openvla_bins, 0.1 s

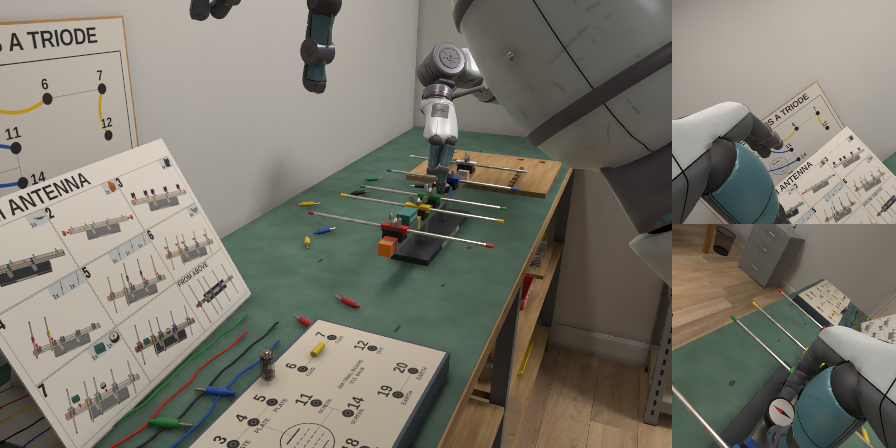R 219 -90 1269, -1 94 35, -21 34 -92, 16, tips 21 32 153, 23 83 154, 9 55 84. L -71 -180 581, -34 75 57, 72 59 -35, 119, tips 21 14 152, 30 -130 154, 6 -130 154. Base. Camera 498, 0 -93 -37

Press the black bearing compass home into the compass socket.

128 129 128 127 129 125 3 128 128 128 128 128 128 128 128 128 128 128 128 128 128 128 255 128 128 128 128 128 128 128 128 128 128 128 128
